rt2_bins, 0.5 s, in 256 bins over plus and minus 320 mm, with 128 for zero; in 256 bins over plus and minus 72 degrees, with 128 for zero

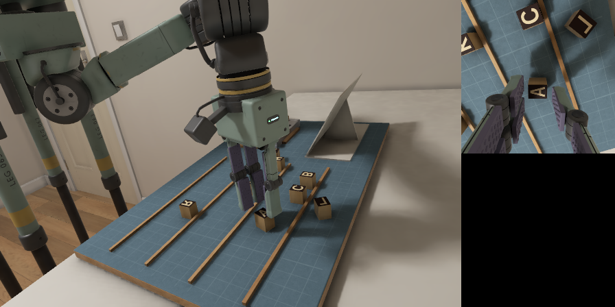R 716 -163 66, 1 0 -100, 85 -52 1, 30. Base. Camera 844 -506 295, -40 83 -39, 92 36 -16

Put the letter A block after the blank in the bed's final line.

0 128 128 125 128 128 128 191 128 128 128
